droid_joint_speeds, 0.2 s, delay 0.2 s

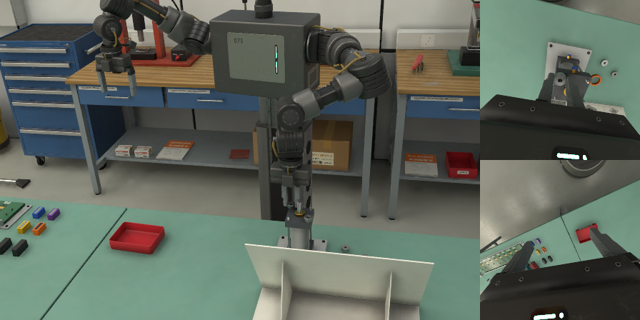R joints 145 43 -132 114 -75 34 151, 453 -358 429, 0 0 -100, 0 100 0, 110. L joints 97 35 -113 100 -70 2 -17, 523 273 171, 0 0 -100, -15 99 0, 23. Torso joints 802. Camera 1760 750 1018, -79 -41 -47, -43 90 -6

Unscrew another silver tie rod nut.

[-0.03, 0.03, -0.01, 0.03, 0.02, -0.05, 0.01, 0.00, -0.01, -0.03, -0.05, -0.02, 0.05, 0.00, 2.06, 1.00, 0.019]
